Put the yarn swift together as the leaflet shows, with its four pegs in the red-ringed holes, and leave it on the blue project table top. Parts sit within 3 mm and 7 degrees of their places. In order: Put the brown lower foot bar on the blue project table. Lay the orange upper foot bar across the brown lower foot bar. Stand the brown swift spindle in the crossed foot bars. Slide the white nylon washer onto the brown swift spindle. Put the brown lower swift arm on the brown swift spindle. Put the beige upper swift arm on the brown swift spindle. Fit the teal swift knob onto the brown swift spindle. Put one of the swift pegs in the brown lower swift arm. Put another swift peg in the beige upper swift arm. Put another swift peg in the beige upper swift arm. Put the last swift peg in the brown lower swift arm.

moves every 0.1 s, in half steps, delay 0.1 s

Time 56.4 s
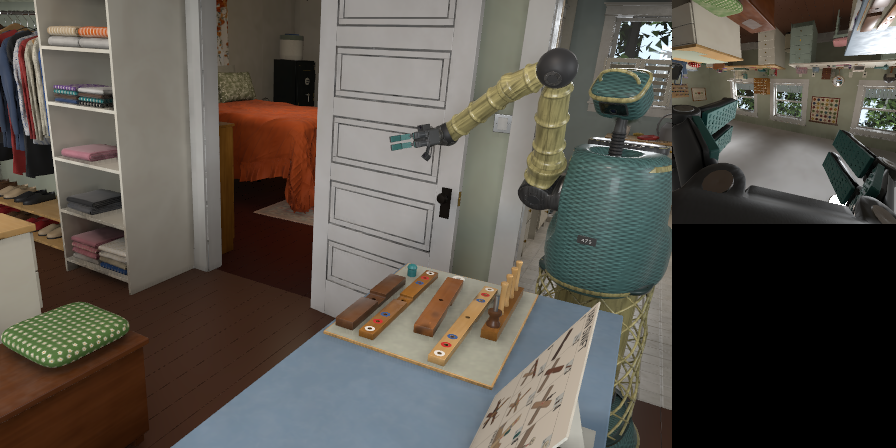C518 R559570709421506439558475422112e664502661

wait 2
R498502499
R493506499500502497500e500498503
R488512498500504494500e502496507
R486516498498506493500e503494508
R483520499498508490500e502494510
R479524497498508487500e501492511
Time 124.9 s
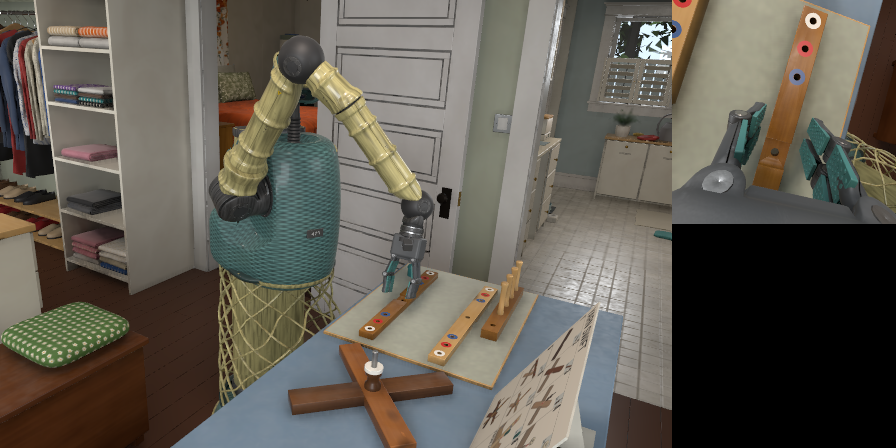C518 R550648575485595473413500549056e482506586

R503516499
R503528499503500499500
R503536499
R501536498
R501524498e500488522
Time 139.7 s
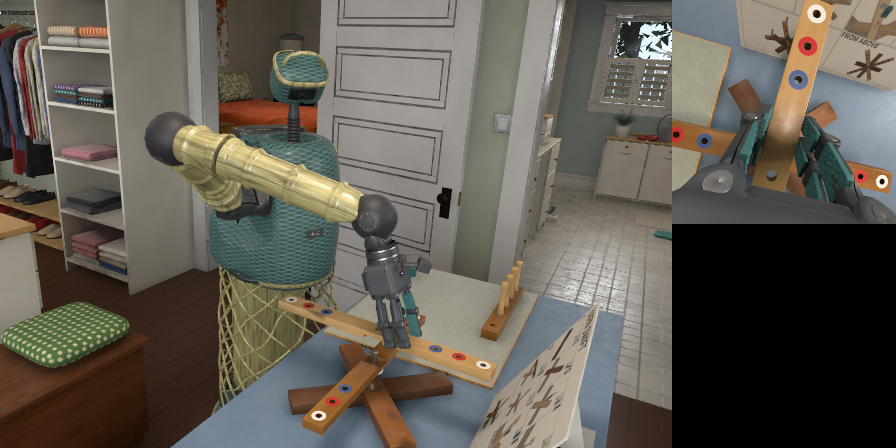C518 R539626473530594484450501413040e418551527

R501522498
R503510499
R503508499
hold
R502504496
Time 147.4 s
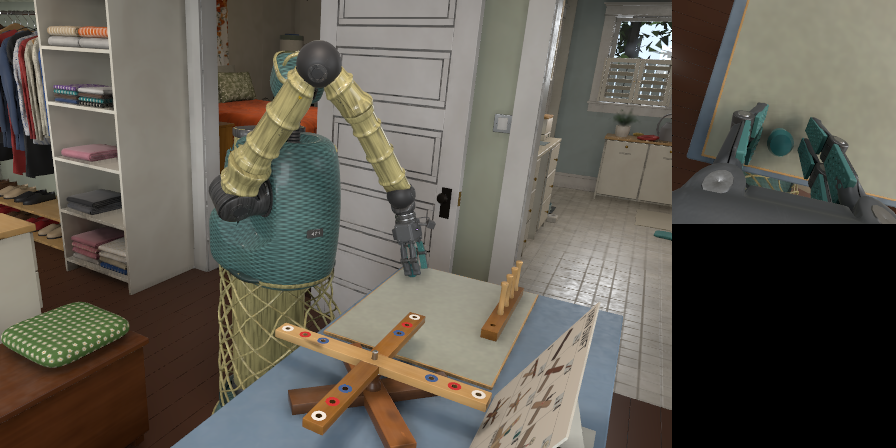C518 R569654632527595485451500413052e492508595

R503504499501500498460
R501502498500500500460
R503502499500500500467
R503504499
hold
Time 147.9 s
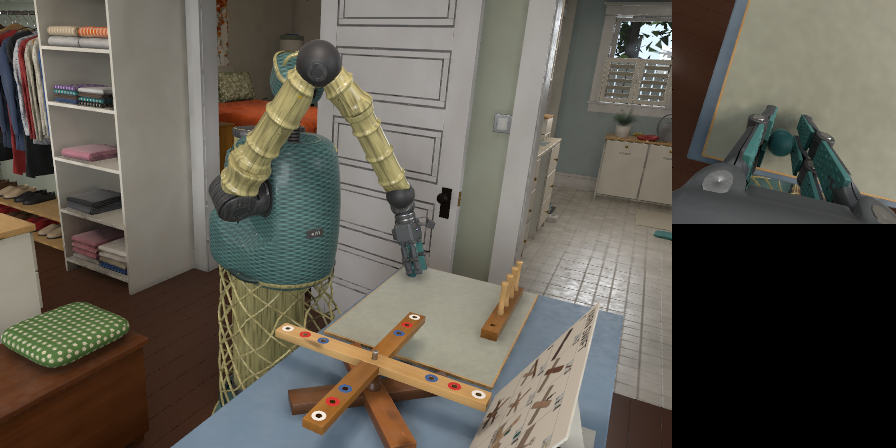C518 R569654632527595485451500413029e492508596

hold
hold
hold
R502484494
R499466487
R490458457e434478466
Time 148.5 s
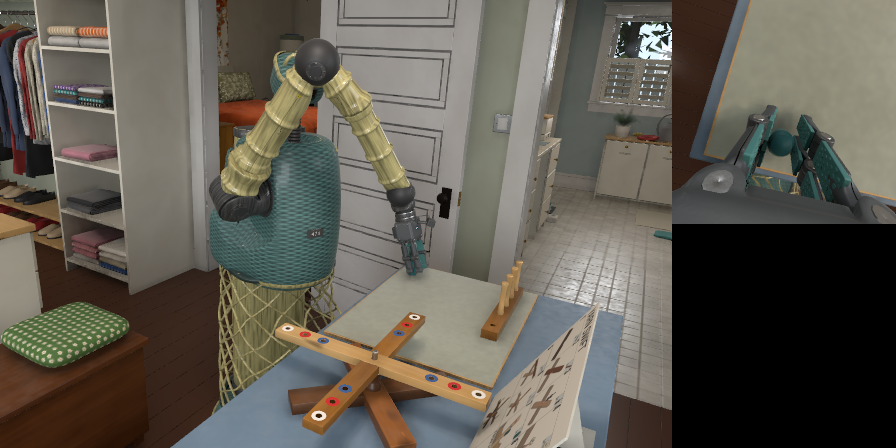C518 R569650631527595485451500413029e489507594

R482460423e418482446
R478470402501500503500
R477478395
R477482395e413492453
R475484394e411496454
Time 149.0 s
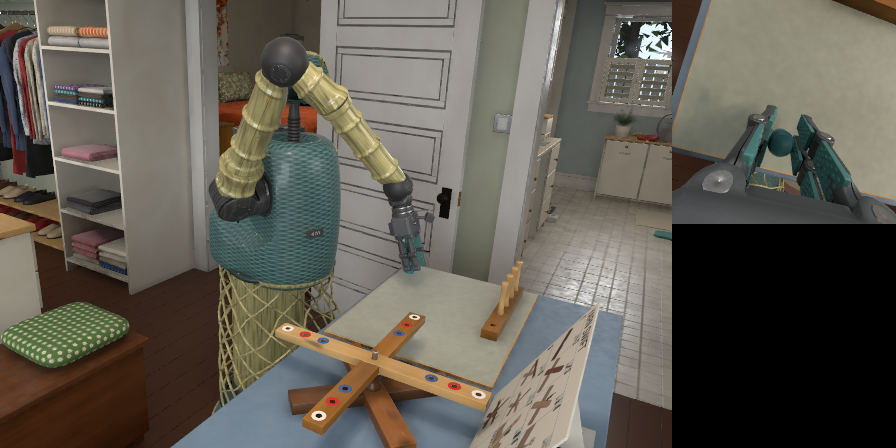C518 R562642606527595486452501413029e468509572

R476484392e409498458
R476484392e410500462
R475482394e410502467
R476482392e408504470
R476484392e413506474
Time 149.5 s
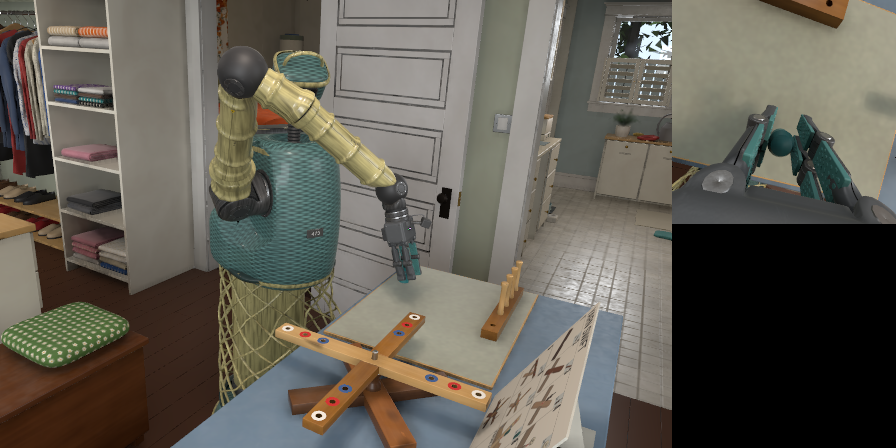C518 R555636576527595486452501412029e446516555

R477484395e414508477
R478484393e415510480
R476484392e418512483
R476482392e421512486
R477484395e426512491
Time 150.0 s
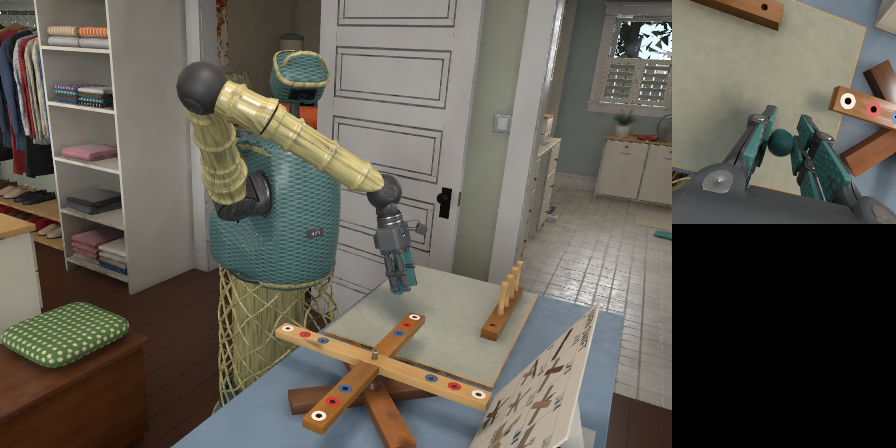C518 R547631547527595486452501412029e427525544

R478484393e430514492
R476484392e433514494
R476484392e437512495
R476484392e441512497
R476484392e447514497
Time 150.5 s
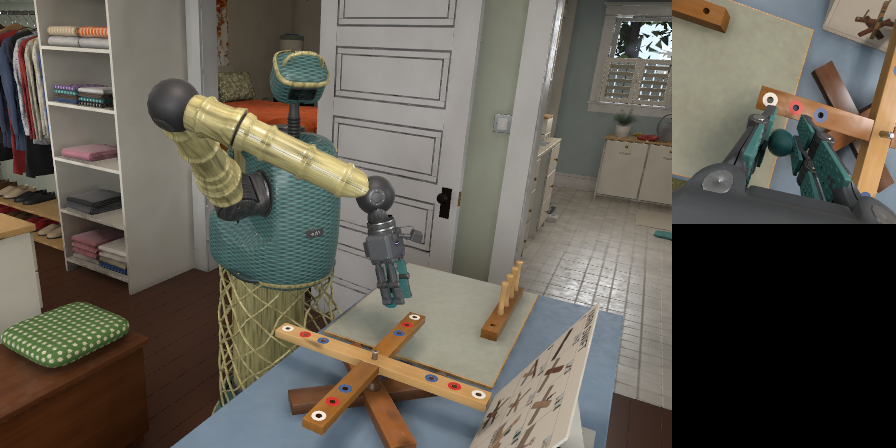C518 R540625517527595486452501412029e415534537

R478484393e451512499
R475484394e455512499
R475486394499500502500e460512498
R477490395e464512498
R480500403e470510498
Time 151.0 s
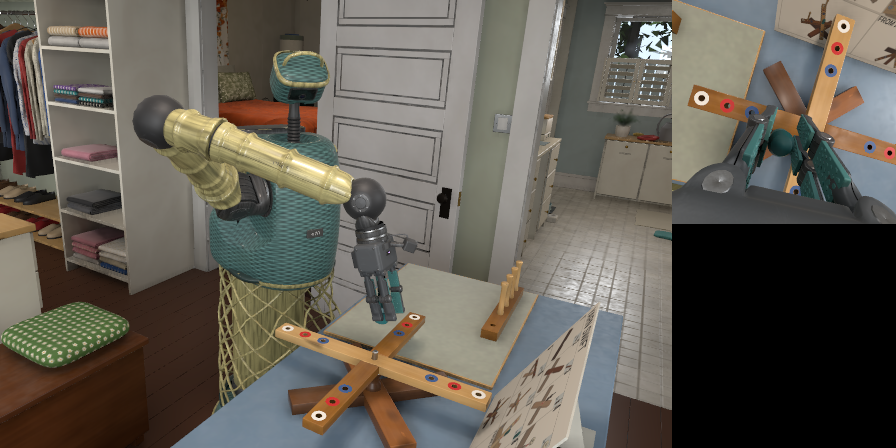C518 R532620488527595486452501412029e410543532

R486520429e474508500
R492536458
R500532480
R502520494
R503514499
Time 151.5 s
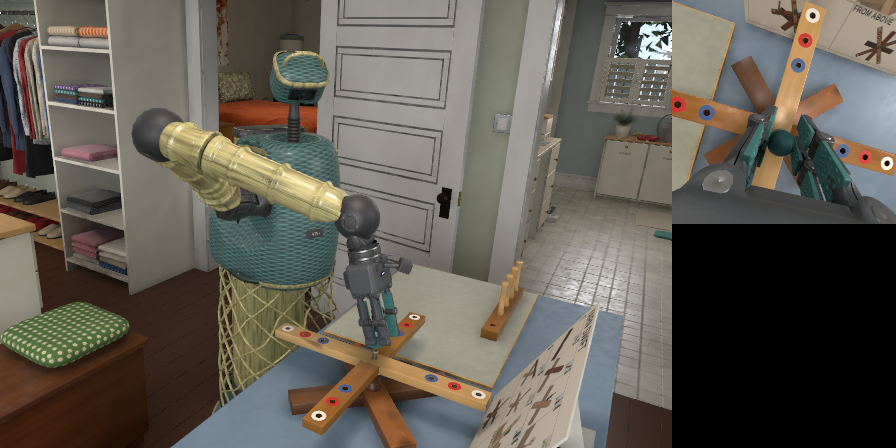C518 R530626478527595486452500412029e410548529

R501510498
hold
hold
R503504499
hold
hold
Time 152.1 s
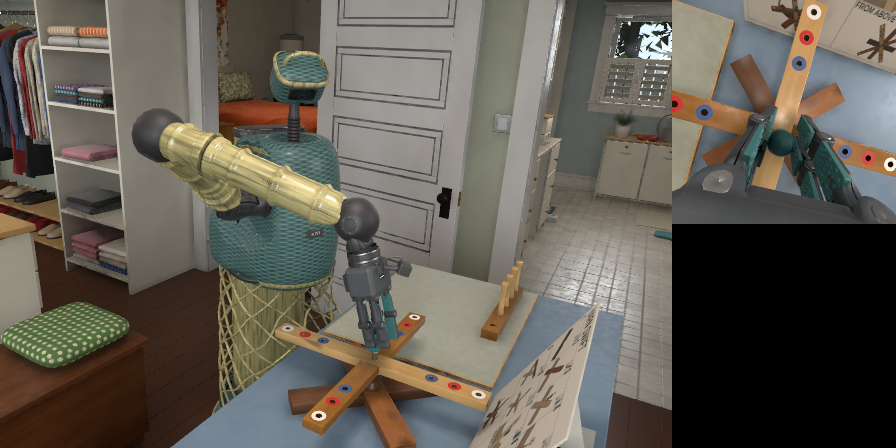C518 R530627478527595486452500412029e410548529

hold
R503508497
R505512498
R505514498
R503512497
R503512497
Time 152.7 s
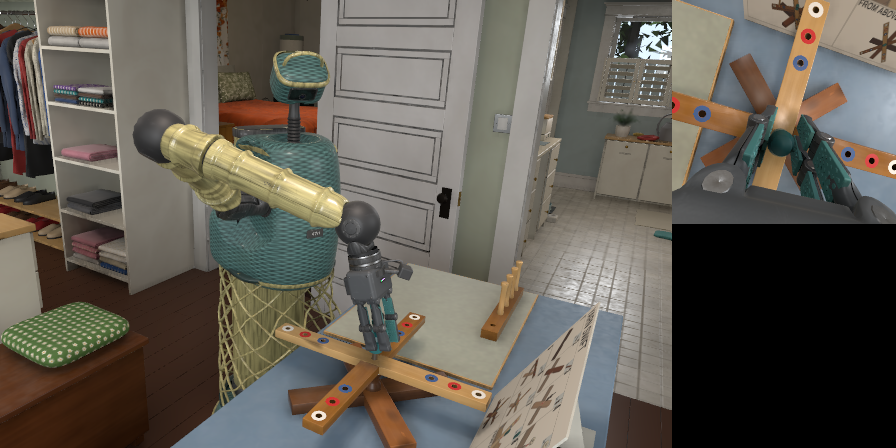C518 R531629478527595486452500412029e411548529

R503512497
hold
R501504498
hold
hold
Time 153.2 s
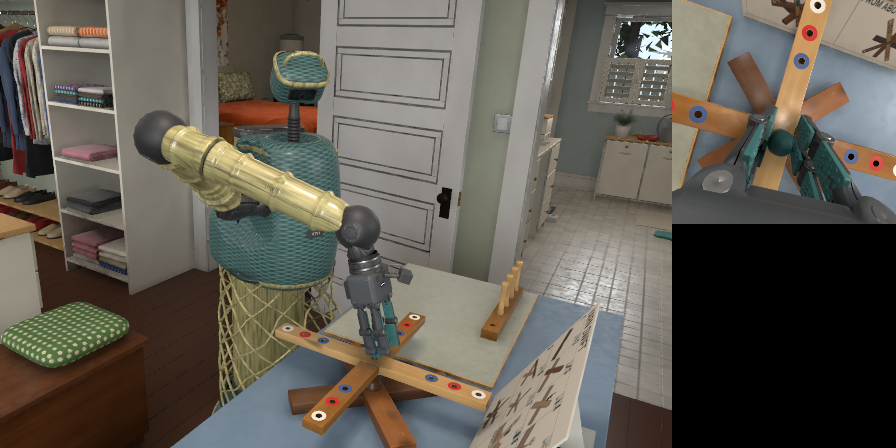C518 R530631478527595486452500412029e411549528

R503512497
R503520499
R503518499
R501510498500500500523
Re468488510
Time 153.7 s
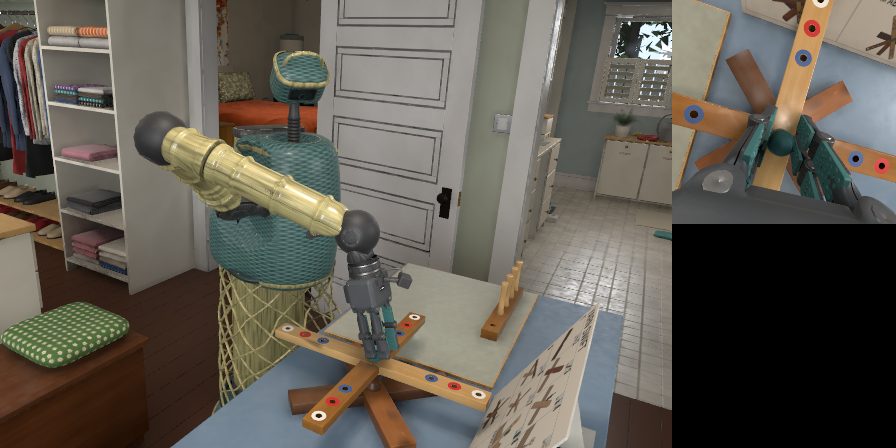C518 R531633478527595486452500412029e412549528

hold
hold
R503504497
hold
hold
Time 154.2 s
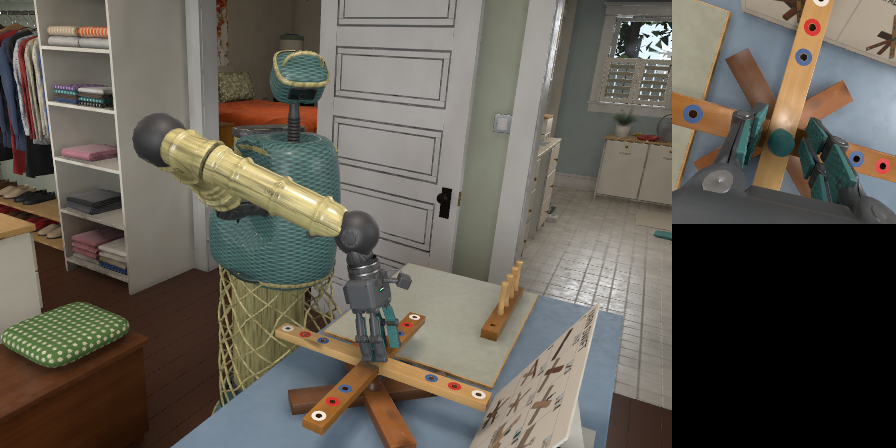C518 R531633478527595486452500412052e411550528

hold
R501484498
R503462499
R512434507
R524420516e480450533
